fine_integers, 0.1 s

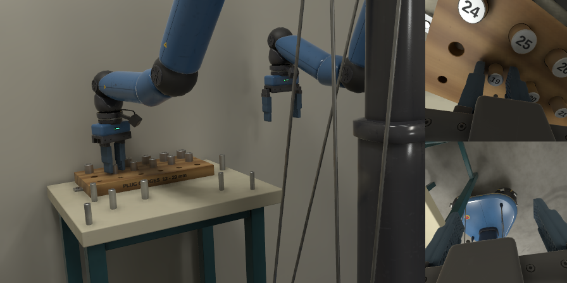R 525 -182 140, 0 0 -100, 0 -100 0, 94. L 580 328 48, 0 0 -100, 38 -93 0, 30. Base. Camera -715 649 358, 89 -42 -19, -44 -90 -5
52540,-18246,14020,31415,1,-1,9400,58037,32769,4791,-30808,-6039,23,3012,0,0,0

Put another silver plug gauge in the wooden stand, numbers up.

52556,-18241,14011,31415,0,-1,9400,57975,32718,6254,-30808,-6036,0,3012,-6,-2,0
